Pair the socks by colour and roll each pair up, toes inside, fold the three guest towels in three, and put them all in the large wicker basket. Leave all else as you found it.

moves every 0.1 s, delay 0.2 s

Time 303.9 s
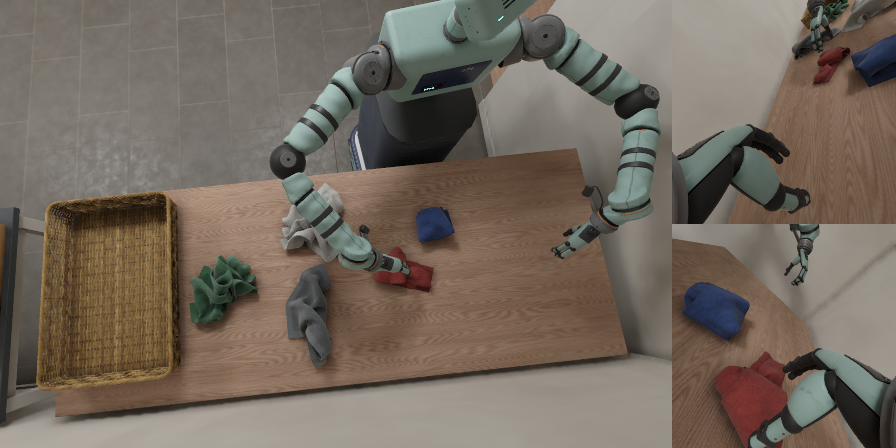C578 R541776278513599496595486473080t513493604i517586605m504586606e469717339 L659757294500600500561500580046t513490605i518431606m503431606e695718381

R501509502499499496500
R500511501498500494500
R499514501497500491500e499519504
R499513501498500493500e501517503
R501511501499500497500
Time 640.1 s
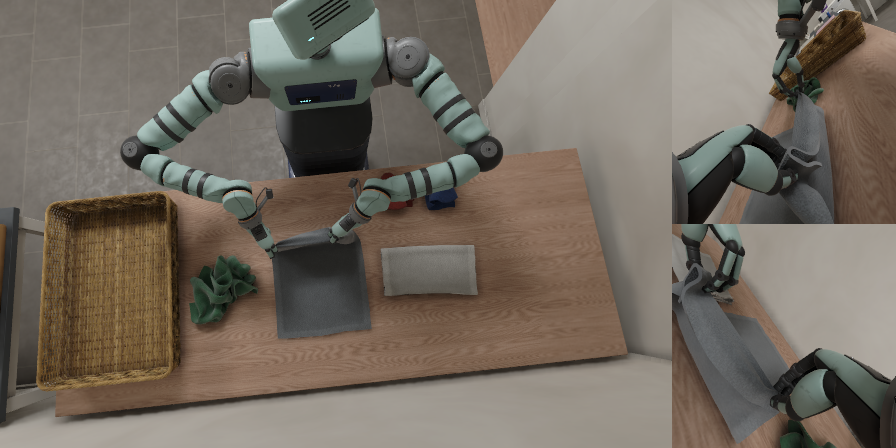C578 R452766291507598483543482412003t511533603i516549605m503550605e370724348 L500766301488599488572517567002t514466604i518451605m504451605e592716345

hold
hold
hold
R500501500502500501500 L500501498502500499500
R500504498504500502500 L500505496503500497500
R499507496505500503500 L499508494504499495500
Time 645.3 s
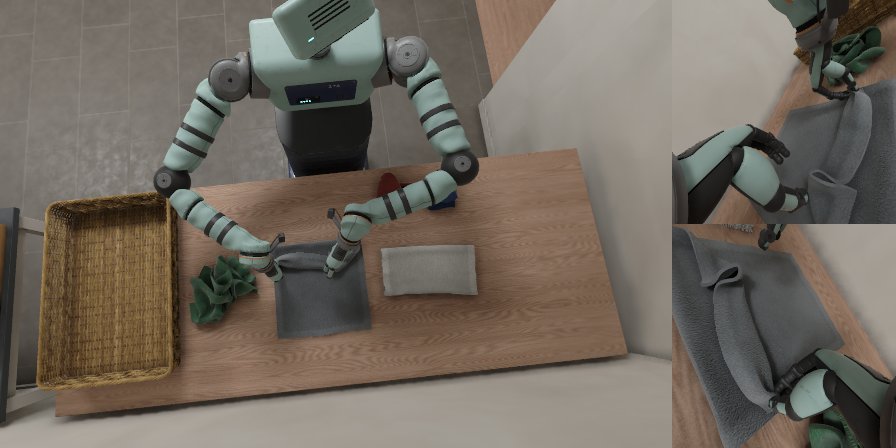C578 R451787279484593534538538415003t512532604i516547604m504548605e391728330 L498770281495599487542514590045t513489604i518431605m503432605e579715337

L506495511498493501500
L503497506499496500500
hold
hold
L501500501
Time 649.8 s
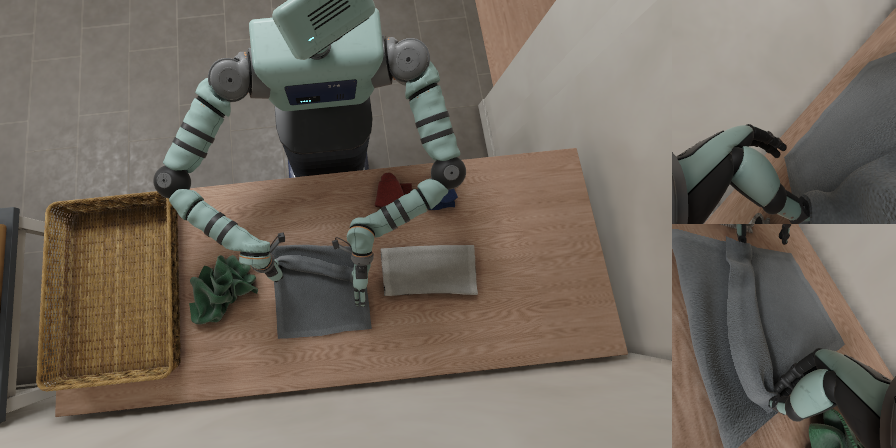C578 R451787279484593534538538415003t512532604i516547604m504548605e391728330 L517785259502592462496538592070t512502604i518419606m503420605e575733338

hold
hold
hold
L500499502500503500500
L499499502499506500500t500499500i500501500m500501500
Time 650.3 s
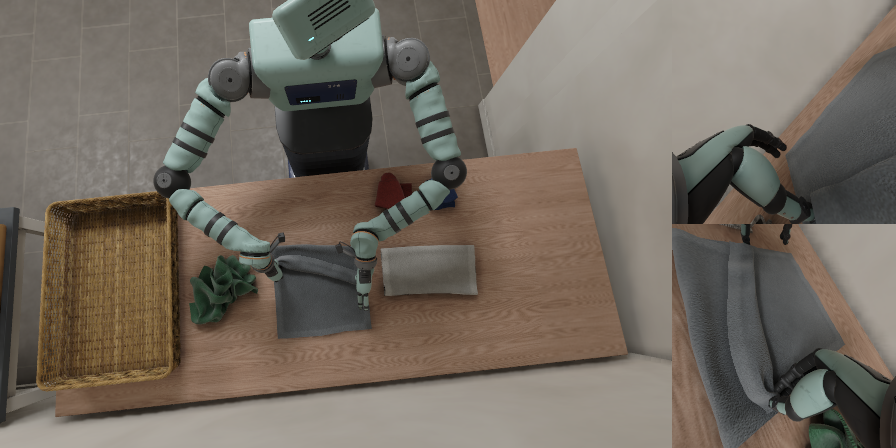C578 R451787279484593534538538415003t512532604i516547604m504548605e391728330 L519785257502593463496537593070t512502604i518419606m503420605e575731338

L497498503497509501500t500495501i500502500
L497498504497512501500t500498500i500501500m500502500
L498498504497513500500t500496500i500501500
L497498504497513501500t500491501i500505501m500503500
L497498504497513501500t500499500i500501500m500501500
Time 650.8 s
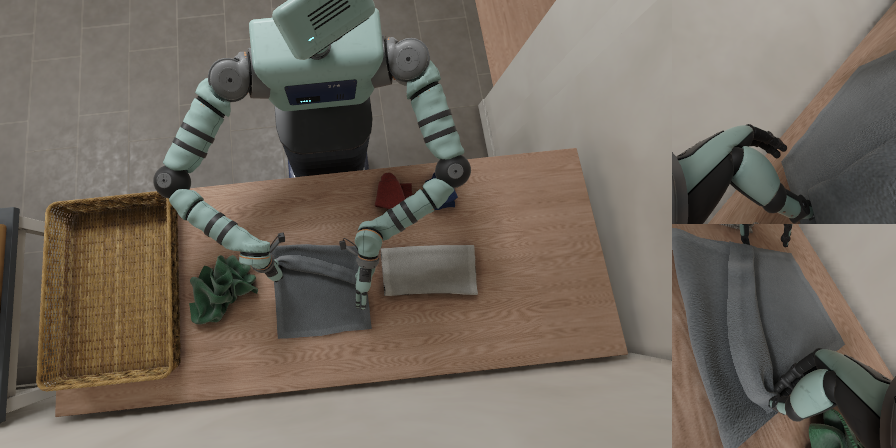C578 R451787279484593534538538415003t512532604i516547604m504548605e391728330 L517785258496591459510541591066t513499605i518421606m503421605e579731340

L497498505497513501500t500494500i500504500m500503500
L498498505497512501500t500503499i500499499m500501500
L498498504497513502500t500499500i500499500m500501500
L497498504497514502500t500493500i500504500m500504500
L498498505497515502500t500499500i500503500m500503500
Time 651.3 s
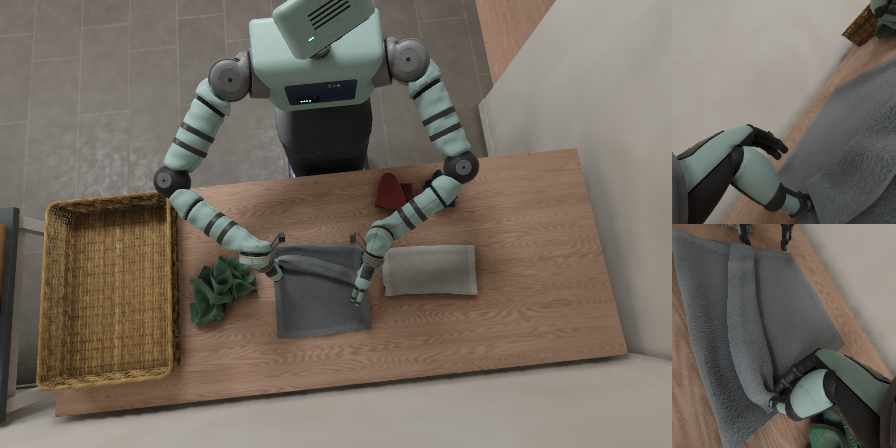C578 R451787279484593534538538415003t512532604i516547604m504548605e391728330 L515785259484589457531546583058t513495605i518424606m503423605e584731342

L498498506497516502500t500498500i500501500m500501500
L498499506497516502500t500493500i500504500m500503500
L499499506497515502500t500501500i500500499m500501500
L498499507498513502500t500496500i500503500m500502500
L497499507499508502500t500503500m500502500
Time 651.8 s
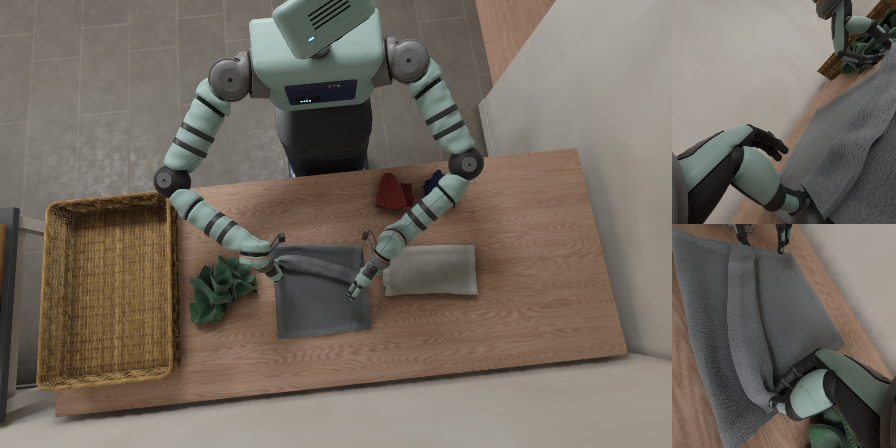C578 R451787279484593534538538415003t512532604i516547604m504548605e391728330 L513785262468585459552552568050t513489605i518427606m503427605e587733345

L496497506499505501500t500501500i500503500m500503500
L496496507t500498500m500501500
L495495507t501492499i500506500m500502500
L496494506501498500500t500498500i500503500m500504500
L498493505502496499500t500496500i500505500
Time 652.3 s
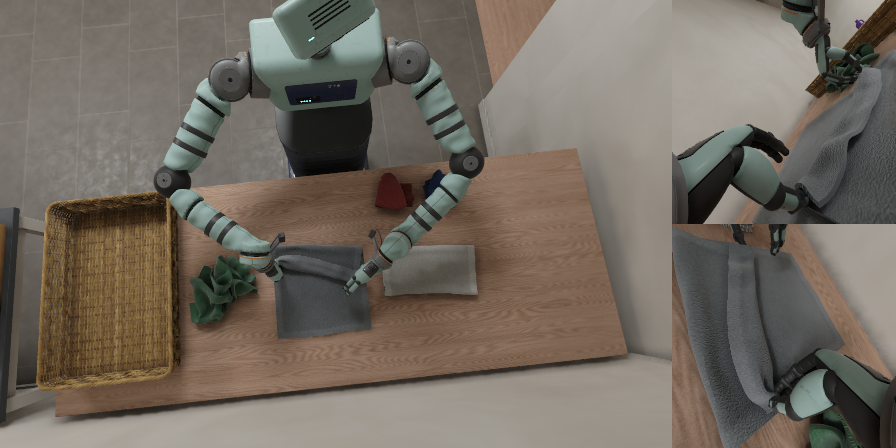C578 R451787279484593534538538415003t512532604i516547604m504548605e391728330 L511784265462584461559554560047t513489605i518430605m503429605e588734346

L499492503502495498500t500501500i500502500m500502500
L499493502502494498500t500497500i500502500m500501500
L500496501502496498500t500501500i500499500m500502500e496487494
L500498501i500499500e496492495
Le498498498
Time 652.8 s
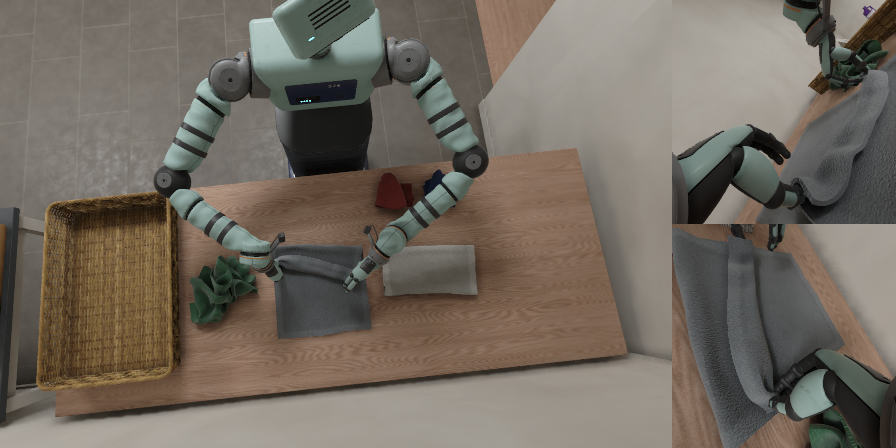C578 R451787279484593534538538415003t512532604i516547604m504548605e391728330 L510782267467586461555551567038t513485605i518435605m503433605e588727344

hold
Lt500499500
Lt500499500i500502500m500501500
L501498502500499500500t500497500i500503500m500503500
L501499503i500502500m500501500
L502500503499499500500t500492499i500504500m500503500
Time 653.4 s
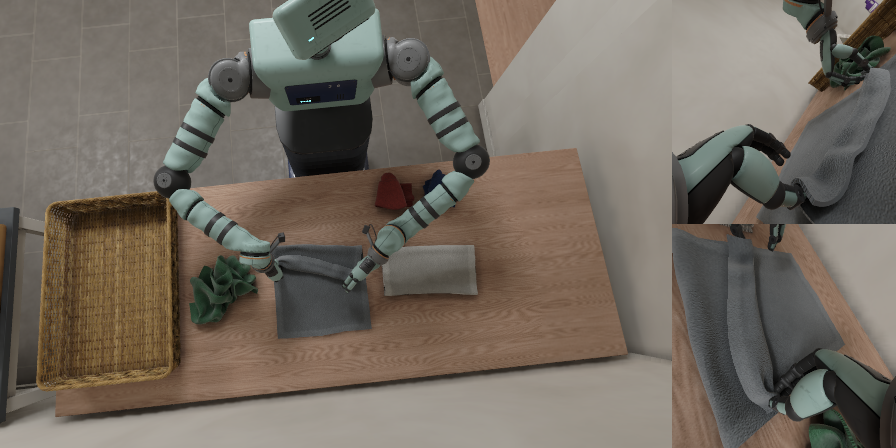C578 R451787279484593534538538415003t512532604i516547604m504548605e391728330 L511782267468587462555550567037t513485605i518436605m504436605e588726344

L502499503499499500500t500496500i500504500m500504500
L501499503500499500500t500497500i500503500m500502500
L501499503500499500500i500502500m500502500
L502499503500498500500t500496500i500505500m500505500
L502499502i500505500
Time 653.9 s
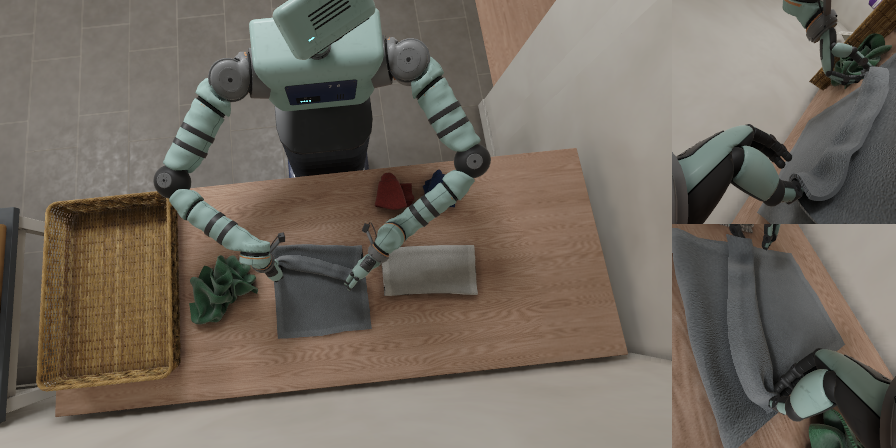C578 R451787279484593534538538415003t512532604i516547604m504548605e391728330 L511782268469587461553550568028t513480605i518440605m504439605e589727345

L502499503500499500500t500495500i500505500m500505500
L502499503t500496500i500505500m500505500
L501499503500499500500t500498499i500502499m500501499
L501499503t500493498i500505499m500503499
L501499503501499499500t500496500i500504500m500505500
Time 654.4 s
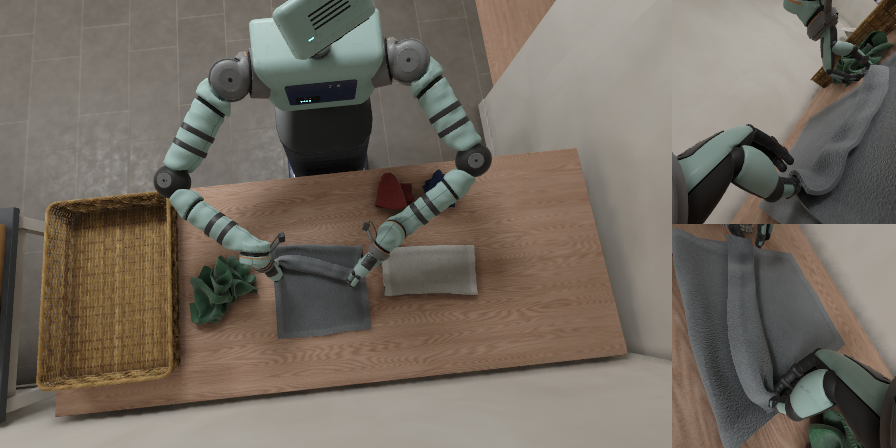C578 R451787279484593534538538415003t512532604i516547604m504548605e391728330 L512783269470587460552550570015t513475604i518447605m504446605e590728345

L501499502501498499500t500498501m500504501
L501499502501498499500t500499501i500503501m500504501
L501500503501499499500t500497500i500505500m500505500
Lt500495500i500505500m500506500
Li500506500m500506500
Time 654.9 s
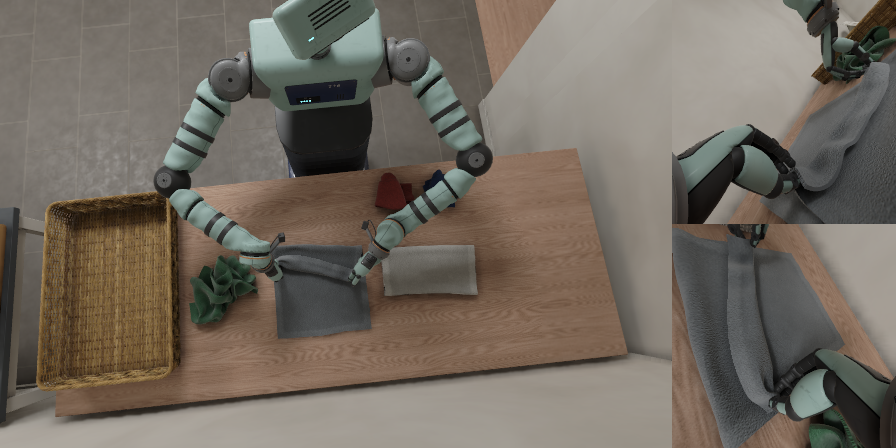C578 R451787279484593534538538415003t512532604i516547604m504548605e391728330 L513783270473588461551548572006t513471605i518452606m504451606e590726345

Lt500496500i500506499m500506499
Lt500494499i500507498m500507499
Lt500492499i500506498m500507499
Lt500492497m500503498
Lt501486495i499508497m501505497
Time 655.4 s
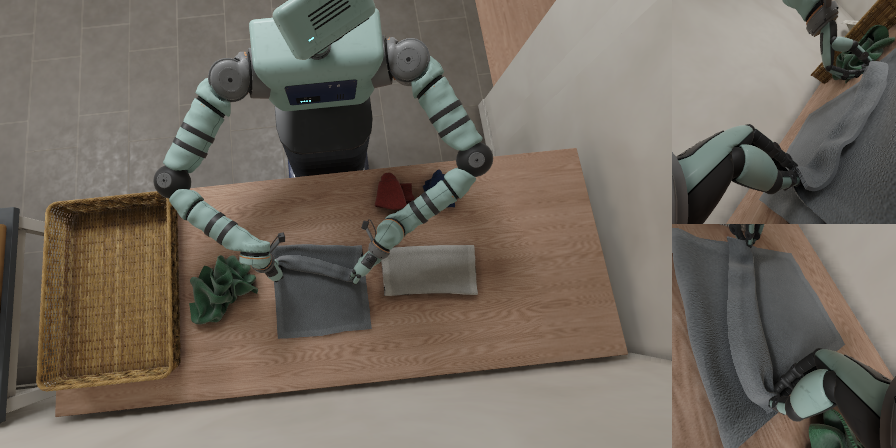C578 R451787279484593534538538415003t512532604i516547604m504548605e391728330 L513783270473588461551548572000t513469606i519457606m503457607e590726345

Lt501481493i498512495m501507496
hold
hold
hold
hold
hold
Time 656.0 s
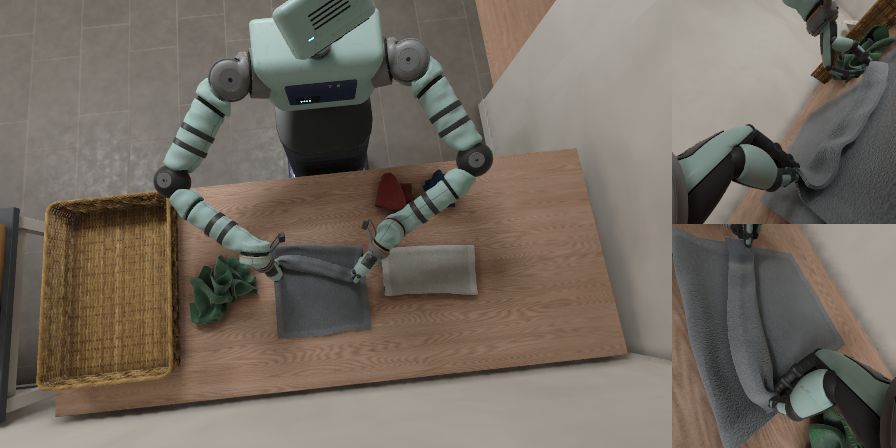C578 R451787279484593534538538415003t512532604i516547604m504548605e391728330 L513783270473588461551548572000t513465605i520459605m504463604e590726345

L500498502501500500500t501485494
L500495502502500499500
L500492503503499498500
L500490505505498496500
L500488506506498495500
L501488507507498495500
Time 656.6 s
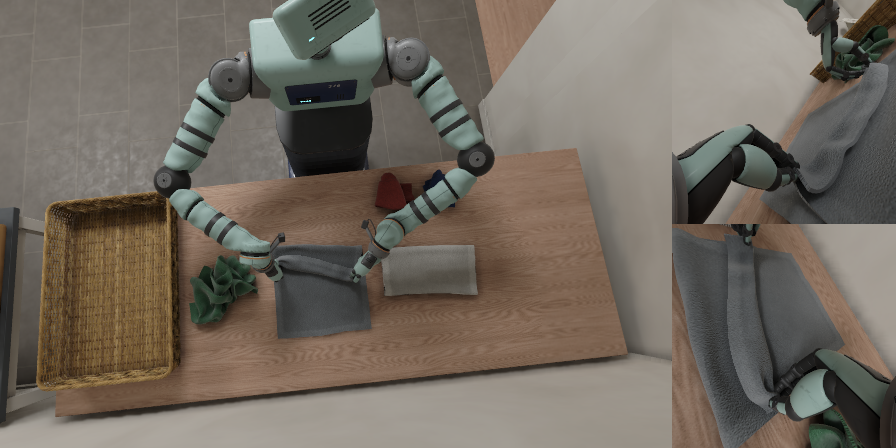C578 R451787279484593534538538415003t512532604i516547604m504548605e391728330 L513782270475590464551544574000t513465605i521459605m504463604e589719343

L501489508507498496500
L501489508507498496500e487467493
L500489509507497495500e484466493
L500490510507497495500
L501491511507497496500
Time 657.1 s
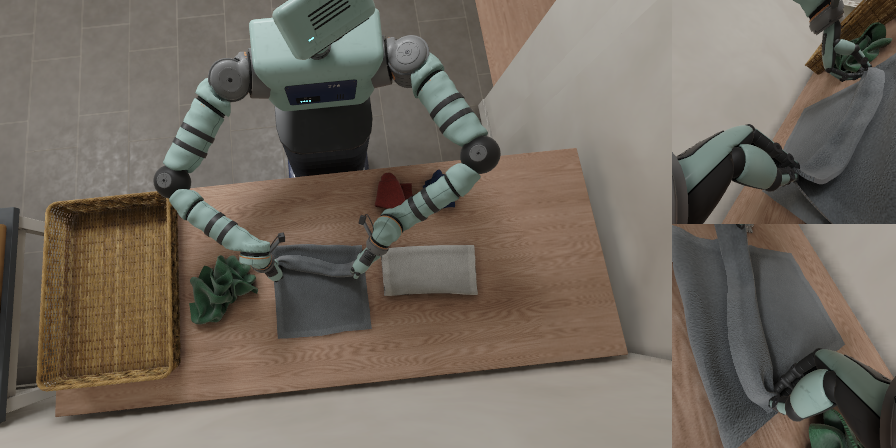C578 R451787279484593534538538415003t512532604i516547604m504548605e391728330 L514776274484596475551530581000t513465605i521459605m504463604e584702340

L501491511507496496500
L500491511507496496500
L500492511506497496500
L500493512505498497500
L500493512505498497500
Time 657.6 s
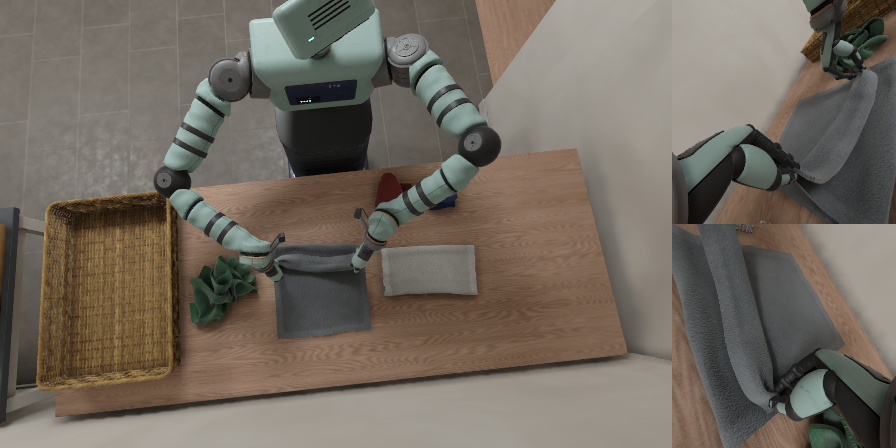C578 R451787279484593534538538415003t512532604i516547604m504548605e391728330 L514772280493599487546515587000t513465604i521459605m504463604e578688339

L500494512505498498500
L499495512504498498500
L499496512503498498500
L500497511502498498500
L500497508502499499500
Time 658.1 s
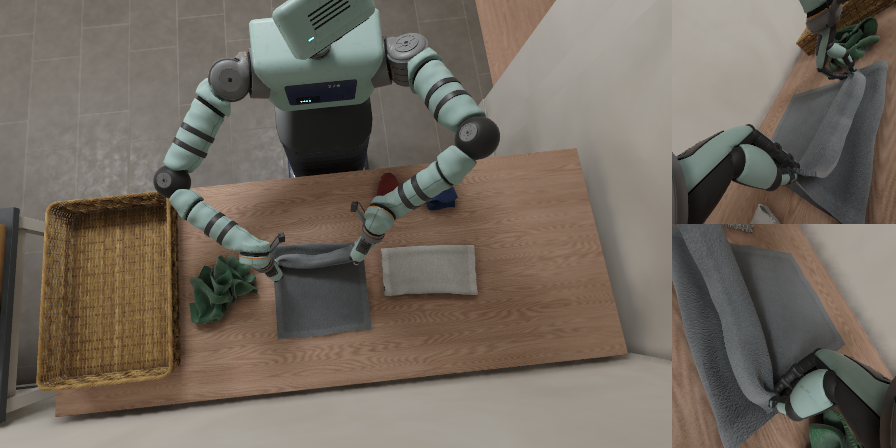C578 R451787279484593534538538415003t512532604i516547604m504548605e391728330 L514770286497600495544506590000t513464604i521459605m504463604e575681340

hold
hold
hold
hold
hold
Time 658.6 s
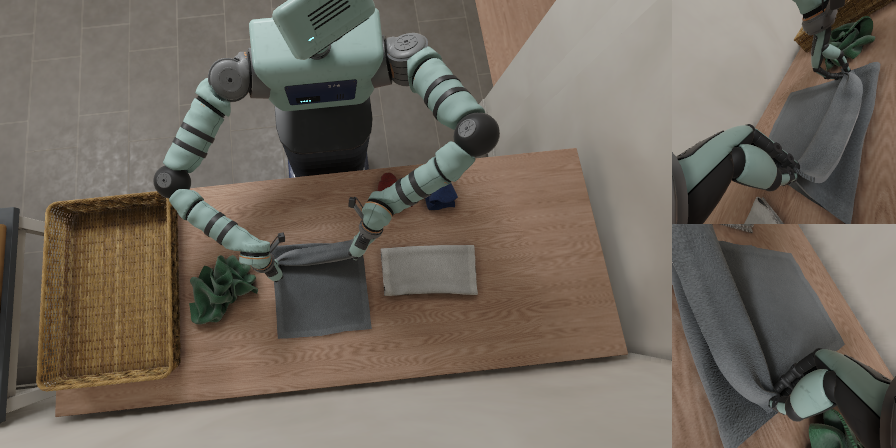C578 R451787279484593534538538415003t512532604i516547604m504548605e391728330 L514769289499600497542503591000t513464604i521459605m504463604e574680341

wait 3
L501499502
R500498500499500499500i501489496 L501499503
R501498499497500498500t502513495i501492497m500496498 L501499504
R501498498496500498500t501503499i501499500m500500499 L501500504
R501498498495500498500t500496500i500504500m500503500 L501501504501500499500
R502498499495500498500i500504501 L501502504
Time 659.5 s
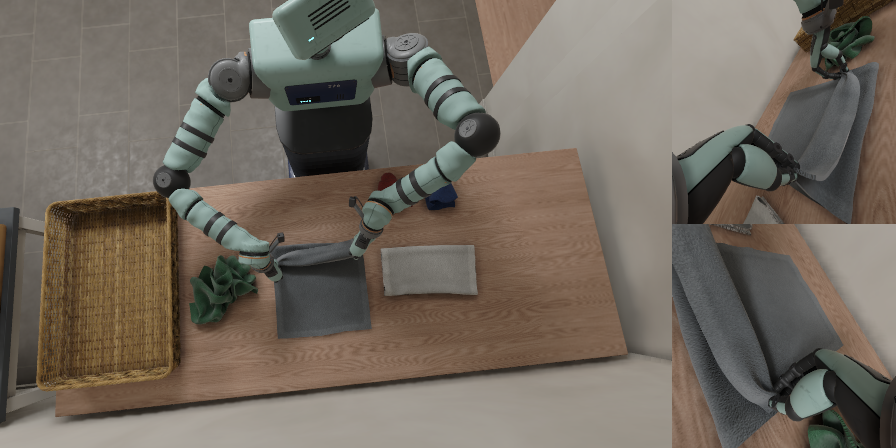C578 R451787278486594531538534414004t513532604i518547605m504549605e390728331 L514770290499600497542503591000t513464604i521459605m504463604e575680341

R501497498494500497500t499492500i500507500m499506500 L501502504501500499500
R501497498494500497500t499494500i500504500m499503500 L501502504502500499500
R501497498493501497500t500493500i500506500m500506500 L501502503502500499500
R502496498492501497500t500497500i500502500m500503500 L502503503502501499500
R502495498491500496500t500495500i500505500m500506500 L503503503502501499500
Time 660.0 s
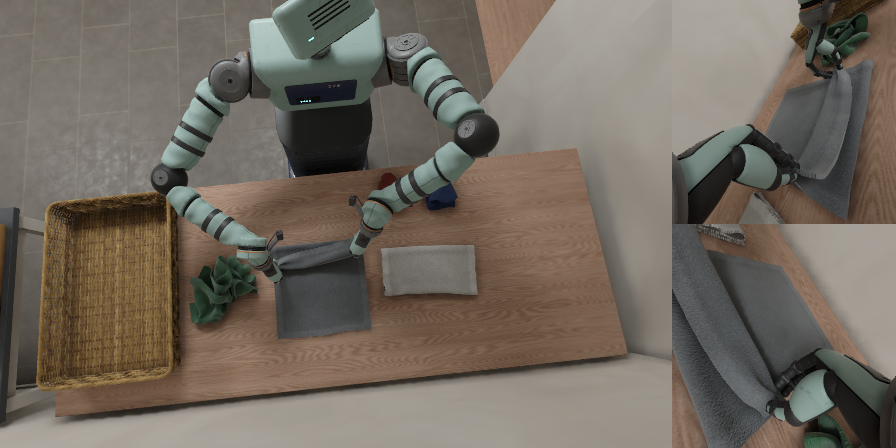C578 R452787276491597521539523411017t512524604i518554605m503554605e387730333 L514771291500600500542500591000t513464604i521459605m504463604e574680341

R502493499490499496500t500498500i500503500m500503500e493501506 L503504502503501499500
R501490500491500496500t500495500i500506500m500505500 L502505502503501498500
R500487502492500496500t500497500i500503500m500502500 L501505501503501498500
R499481502491499496500t500494500i500505500m500505500 L502506499504501498500e490501496
R499476502491499496500t500497500i500502500m500502500 L502506498504501498500e490504495
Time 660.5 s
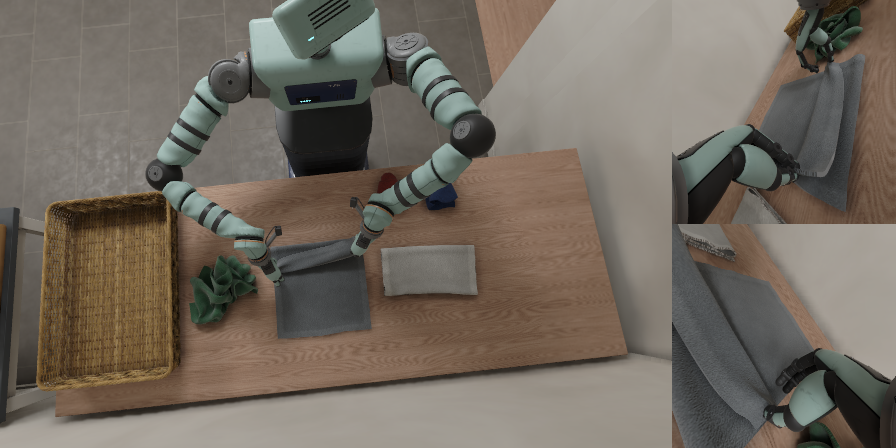C578 R453783275498600505540505409029t512519604i518561605m503560605e382730337 L516775292503600505544494589000t513464604i521459605m504463604e571679340

R500477503493499497500t500495500i500505500m500505500 L502505498504501498500e493504496
R501480502494499498500t500498500i500502500m500502500 L502504498503500498500e494505496
R503486503495499498500t500496500i500504500m500504500 L502503498502500499500e498506497
R506489505495499498500i500502500 L501502499e501508497
R509491506496499498500t501496500i500503500m500503500 L501501499501501499500e502508498
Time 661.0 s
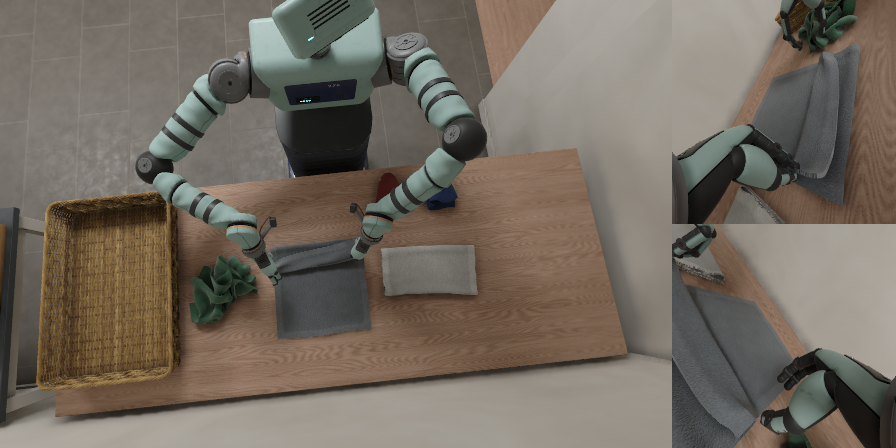C578 R453773275504599490542489410039t512514604i518565605m503565605e378727340 L516778290507599512545486588000t513464604i521459605m504463604e568681338

R512491507497499498500 L501501499502501499500e502507498
R516492509497499498500i500503500m500502500 L501501500e500505498
R519492510497499499500t500498500m500502500 L501500500501500500500e498504498
R521493511497499499500m500502500 L501500500e499504498
R521493512497499499500t500498500i500502500m500502500 L501500500501500499500
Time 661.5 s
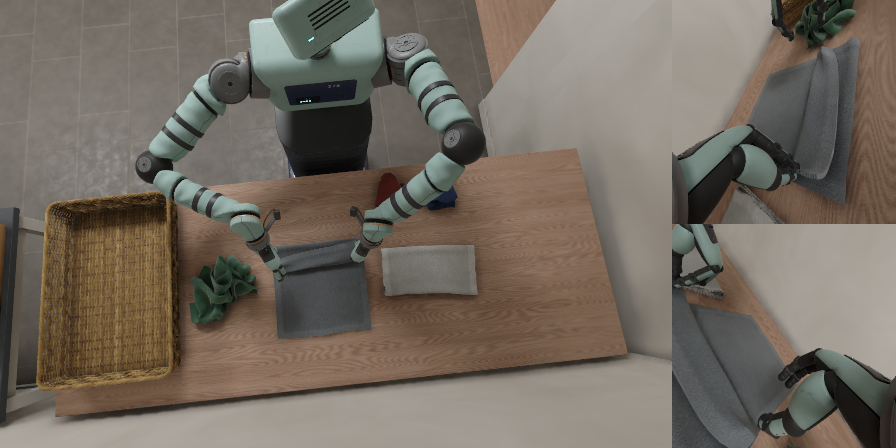C578 R459769278508598484543482412047t513510604i518569605m503569605e379729339 L517779289508599515546483587000t513464604i521459605m504463604e568683337

R522494512498498499500 L501501499
R523493511498498499500t500498500i500502500m500502500 L501500498
R523496511498499498500 L501501500501500500500
R523496512498499498500t500498500i500502500m500502500 L501500500
R522497511497498499500i500501500 L501500500500501499500
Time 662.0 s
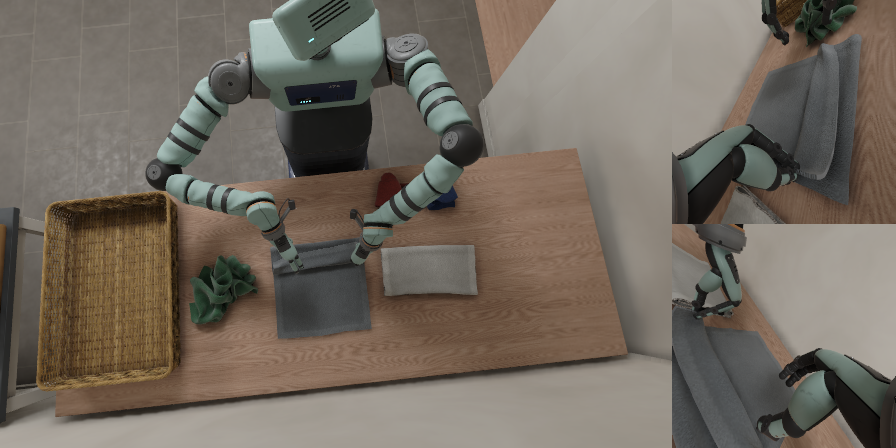C578 R471766284511597479545477414051t513507604i518572605m503571605e385733335 L517780288509598517546481587000t513464604i521459605m504463604e568685336

R520498509497498499500t500498500i500502500m500502500 L501500500501501499500
R519499508497498499500 L500500499
R518500508497498498500t500498500i500502500m500502500 L500500499
R518502508498498498500 L501500499501500499500
R518504507498498499500t500498500m500502500e513508497 L501500500
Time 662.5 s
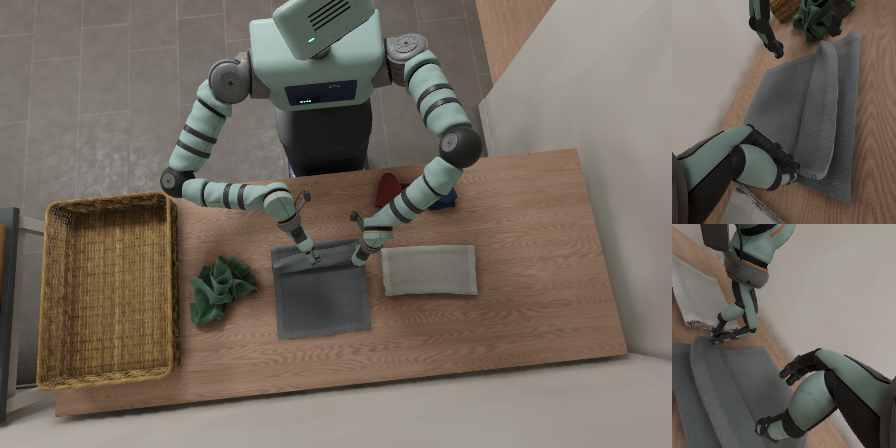C578 R483765288514596475547471417056t513505604i518574605m503574605e393738332 L517781287510598519546479586000t513464604i521459605m504463604e568686336

R517506506497498499500i500501500e513508498 L501500500501501500500
R517506507497498498500t500498500i500502500m500502500e512511499 L501500499
R518508507497498498500t500498500e513513500 L501500499
R517508506497498498500 L500500500501500499500
R514506505i500501500m500501500 L500500500
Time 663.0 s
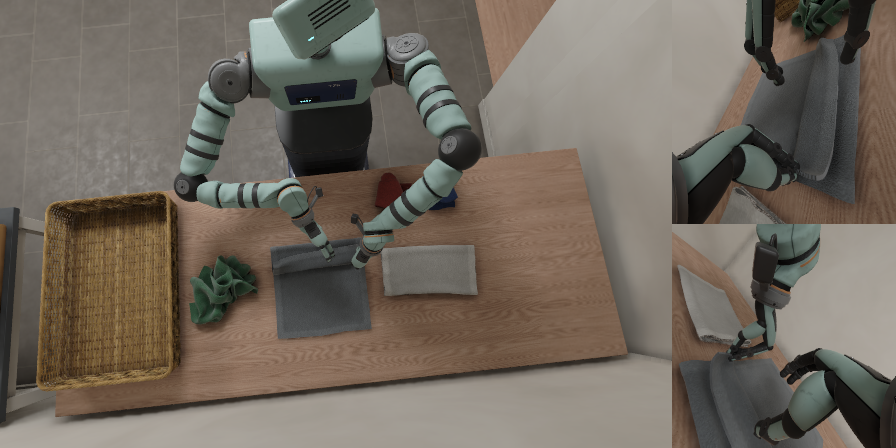C578 R493769292518594471549466420060t513503604i518576605m503576605e400744331 L518782286511597520547477585000t513464604i521459605m504463604e568688335

R509505504499499499500t500499500
R505502502
hold
hold
hold
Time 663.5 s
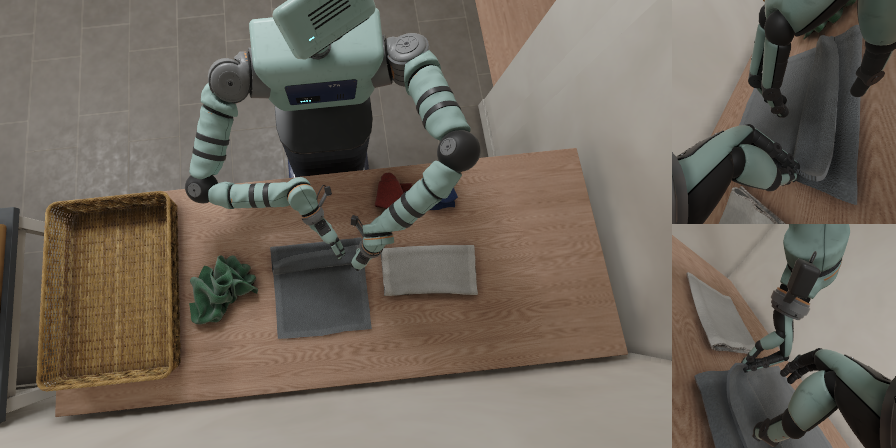C578 R498772293520593469550463422062t513502604i518577605m503577605e403747332 L518782286512597521547476585000t513464604i521459605m504463604e567688335

R501500502499500500500 L500497501501501499500
R503502502499501500500 L500495501502502499500
R506504502499502499500 L499493502502502499500
R507505502498502499500 L499491503503502498500
R507506503497502499500 L499490503504502497500
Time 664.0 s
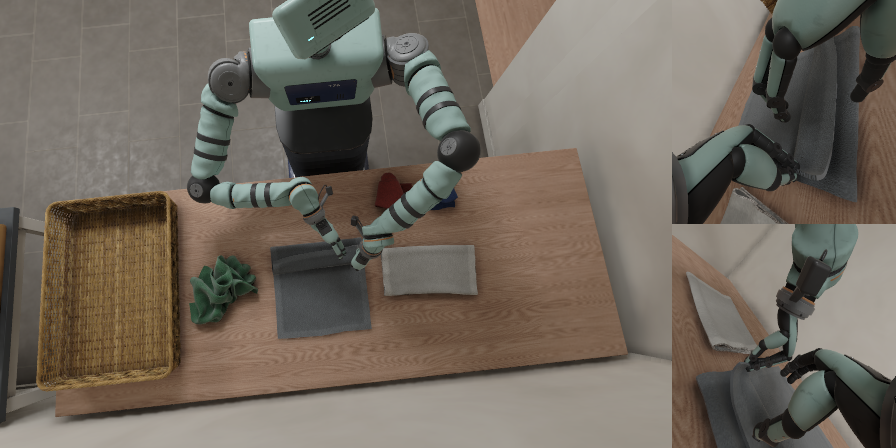C578 R500774293521592468549462421063t513502604i518577605m503577605e405749332 L518781286513596523548473583000t513464604i521459605m504463604e568688335

R508507503497502499500 L499490502504502497500
R508507503498502499500 L498490502504503498500
R507506503498502499500 L499491503504503498500
R505505502 L499492503503502498500
R504503501499501499500 L499494502
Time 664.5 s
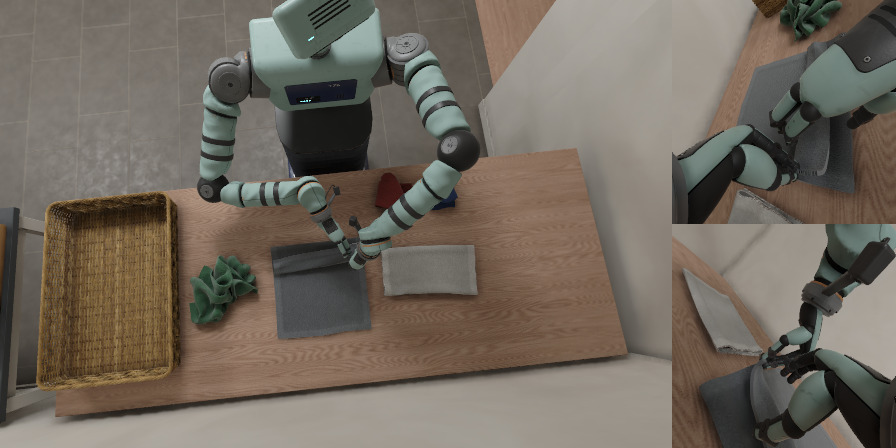C578 R504778294521590463545457421063t513502604i518577605m503577605e410755335 L518776287519594530551465579000t513464604i521459605m504463604e567688335

L499496501501501499500
hold
L500498501500500500500
hold
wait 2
R500501500499504500500 L501499501500499500500
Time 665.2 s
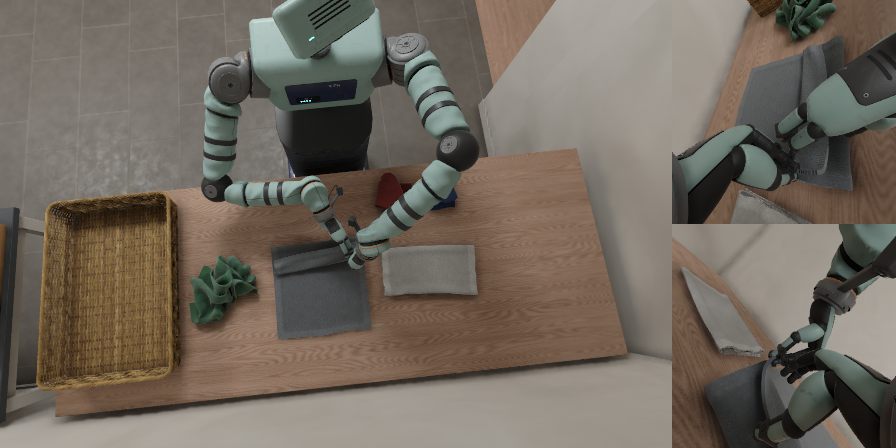C578 R505779294521590462544456421063t513502604i518577605m503577605e411756335 L517775287521593531551463577000t513464604i521459605m504463604e567688335

R501503499499508500500e511508502
R501504497500511500500 L501498502499498500500
R501504495500513500500 L500498502498497501500
R501503494500512500500 L500498502498497501500
R500501493499509500500 L500499502499497501500
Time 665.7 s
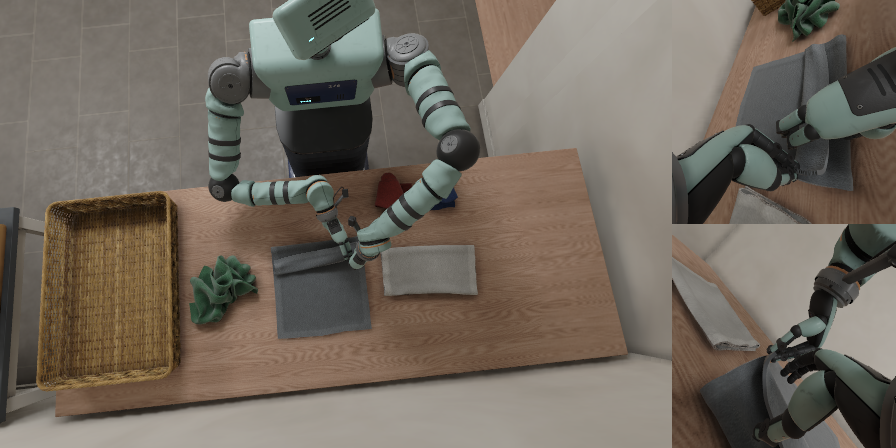C578 R505781292515590459531456416063t513502604i518577605m503577605e417761337 L517775287519593531549464579000t513464604i521459605m504463604e567687335

R499499491499507500500 L500498501498498501500
R499498490500506500500 L500498501498498501500
R498497490500505500500 L500498502498498501500
R498496491500504500500 L500499502498497501500
R497495494500503500500e503495496 L500499501497497501500
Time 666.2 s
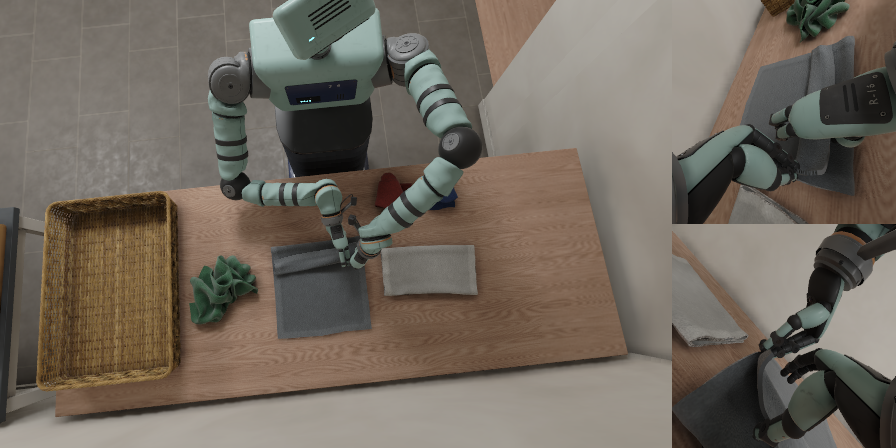C578 R505782287509590457519456412063t513502604i518577605m503577605e423764338 L517775287516595528546468583000t513464604i521459605m504463604e567685336

R496494497500503500500 L500499502497497501500
R495491498501503501500 L500498502498497501500
R495489498502502501500 L501498501498497501500
R496487498501502500500 L501499501498497501500
R496487498501502500500 L500499502498497501500
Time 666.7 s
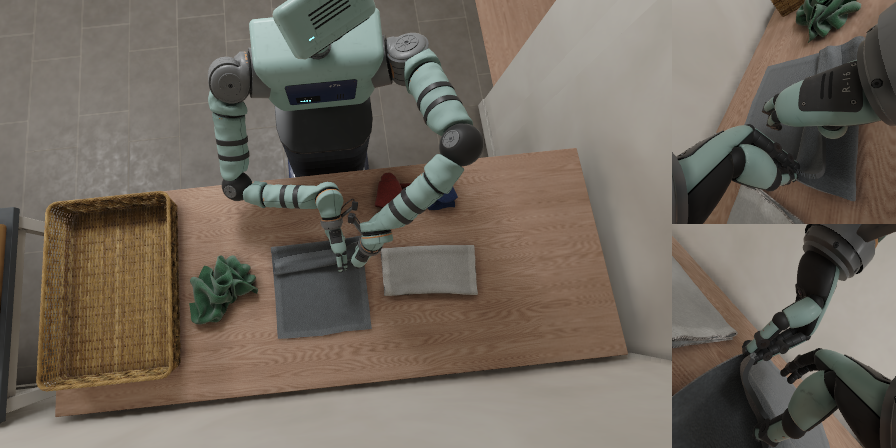C578 R502778284506591458514458410063t513502604i518577605m503577605e424763338 L518775287512596525542472587000t513464604i521459605m504463604e567683337

R496488497502502500500 L500499501498497501500e497497499
R496489495 L500499501
R497489494501501500500 L500500501499498500500
R497491494 L500501501499497500500
R497491492501500501500 L500500500
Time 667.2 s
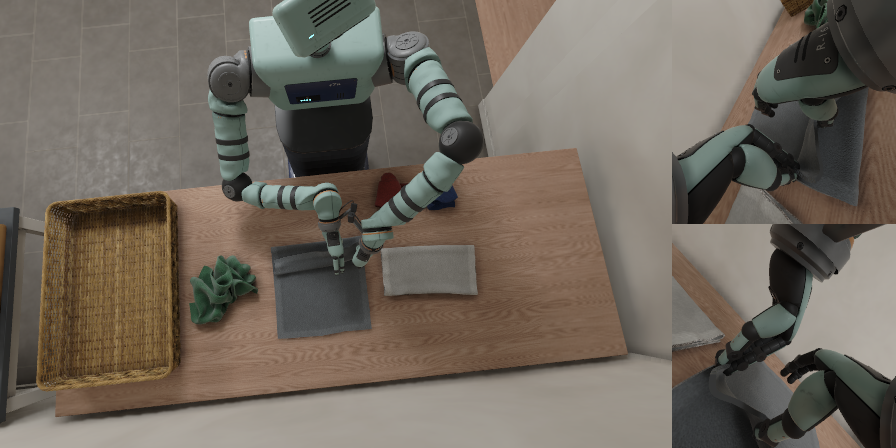C578 R501773281505592461512460409063t513502604i518577605m503577605e425760336 L518776287510597523538475589000t513464604i521459605m504463604e566681337

R498493492 L501501500499498500500
R498495492501501500500
R498497491 L500500501500498500500
R499498491501501500500 L500502500
R498500490502501500500e500494492 L500503500500498500500
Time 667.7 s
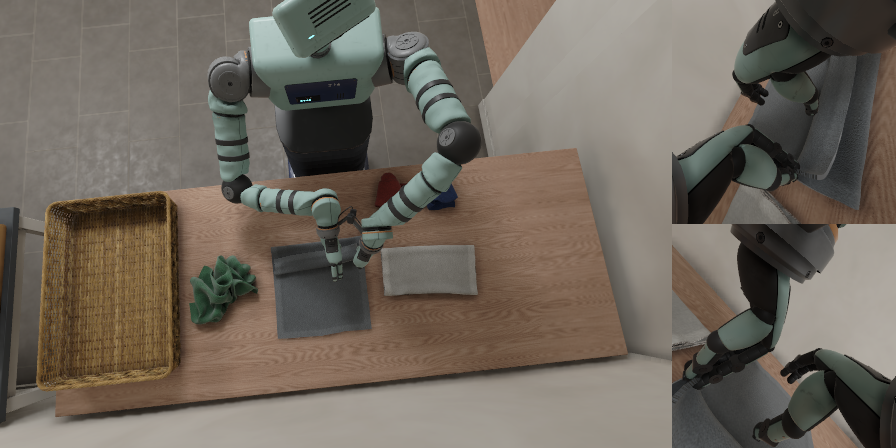C578 R500770276504593462511462408063t513502604i518577605m503577605e425758334 L518777287509597522534476591000t513464604i521459605m504463604e565681337

R499501490 L500503500
R499501490501500500500 L500502500501499500500
R499500491501501500500 L500502500
R498501492 L500503500501499499500
R498502492501500500500 L500502500
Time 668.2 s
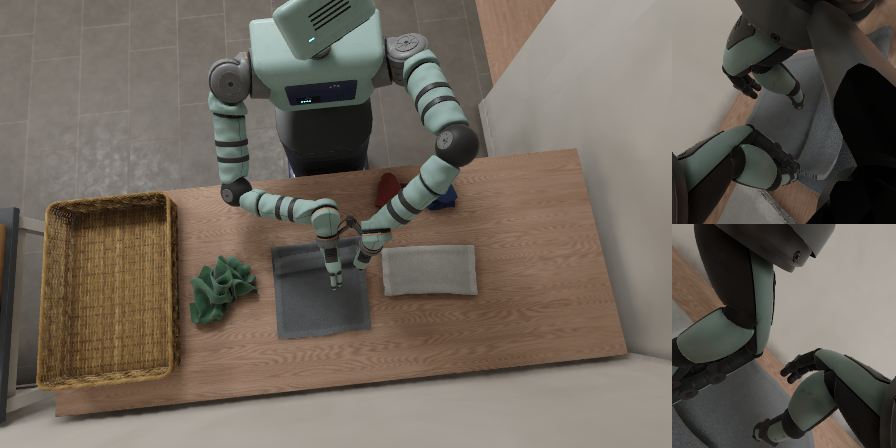C578 R499772270504594465510465407063t513502604i518577605m503577605e426755331 L518779286508597524532475591000t513464604i521459605m504463604e565683336

R498504493501500500500 L500503500
R498505493501501500500 L500503499501500500500
R498505494501501500500 L501503499
R497506494 L501503500501500500500
R497507495501500500500 L500502500501500499500
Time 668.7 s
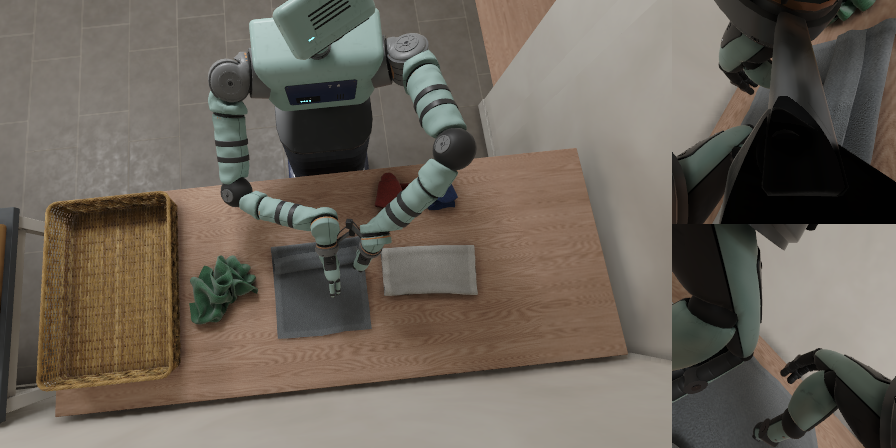C578 R498775266503594467509467406063t513502604i518577605m503577605e426754331 L519781285509596526531473591000t513464604i521459605m504463604e564686335

R498506497 L499502500501500499500
R498504498501501500500
L500500501
hold
hold
